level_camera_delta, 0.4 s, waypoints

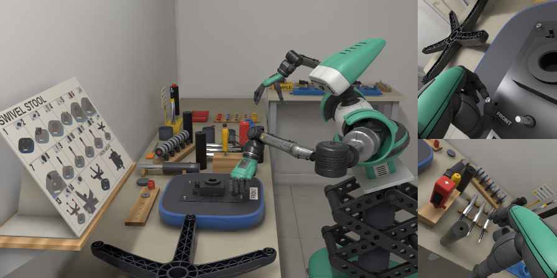R 268 493 1967, 0 100 0, -100 0 10, 96, tips 15 -12 123, 21 106 124, 4 106 125, -13 107 122, -28 104 102. L 92 693 1416, 0 100 1, 59 -1 81, 0, tips 17 -34 106, 19 -56 107, 6 -44 69, -10 -41 62, -21 -40 56. Base. Camera 777, -1 32 95, 100 2 0

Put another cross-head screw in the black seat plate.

R500500500 L500508499499500506501t501500500i500501500m500500500r500500500l500500500 B500500500
